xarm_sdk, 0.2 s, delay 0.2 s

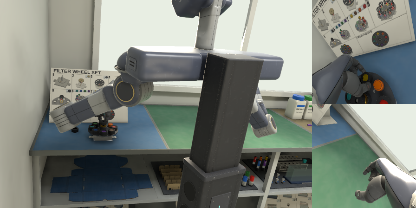R 374 -420 217, 0 0 -100, 100 0 0, 32, tips 15 15 125, 15 79 126, 6 44 74, -10 40 66, -21 39 59. L 551 146 63, -1 0 -100, -97 -26 1, 15, tips 15 -26 124, 16 -67 125, 7 -45 63, -10 -43 56, -22 -42 51. Base. Camera -666 556 613, 82 -48 -32, -47 -88 11
right.set_servo_cartesian([374.2, -420.0, 216.9, 179.9, 0.0, 90.1])
right.set_gripper_position(281)
right.move_thumb(15.3, 14.5, 124.6)
right.move_index(15.0, 78.8, 125.7)
right.move_middle(6.3, 43.9, 74.1)
right.move_ring(-10.3, 40.2, 65.6)
right.move_little(-21.5, 39.0, 59.2)
left.set_servo_cartesian([551.0, 146.1, 63.1, 179.7, 0.0, -74.8])
left.set_gripper_position(135)
left.move_thumb(14.6, -25.6, 124.2)
left.move_index(15.6, -66.6, 125.1)
left.move_middle(6.7, -45.2, 62.6)
left.move_ring(-10.0, -42.8, 56.0)
left.move_little(-21.6, -41.8, 51.3)
base.move(0.0, 0.0, 0.0)

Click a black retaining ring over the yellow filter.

right.set_servo_cartesian([374.1, -420.0, 217.0, 179.9, 0.0, 90.1])
right.set_gripper_position(283)
right.move_thumb(15.2, 14.8, 124.6)
right.move_index(15.0, 79.6, 125.6)
right.move_middle(6.3, 43.9, 74.2)
right.move_ring(-10.4, 40.1, 65.6)
right.move_little(-21.2, 39.1, 59.3)
left.set_servo_cartesian([550.8, 145.5, 56.7, 179.7, 0.0, -74.8])
left.set_gripper_position(5)
left.move_thumb(18.9, -62.7, 108.9)
left.move_index(21.3, -31.9, 109.1)
left.move_middle(6.7, -45.2, 62.4)
left.move_ring(-10.2, -42.8, 55.6)
left.move_little(-21.9, -41.7, 51.8)
base.move(-0.1, 0.1, 0.0)
